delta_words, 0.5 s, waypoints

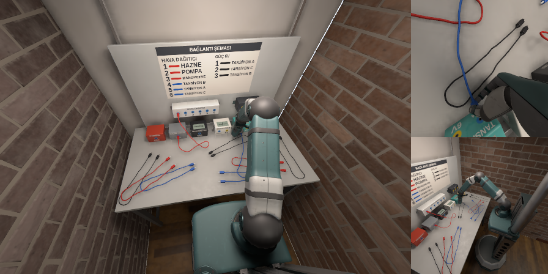R 262 767 681, 55 66 51, -68 71 -19, 2, tips 18 35 124, 16 59 125, 7 45 62. Base. Head -7 50. Camera 811, 0 77 64, 100 0 0

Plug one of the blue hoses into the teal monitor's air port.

R left 1 away 9 ccw 1 close 2t499510497i501490497m500500500 B500500500
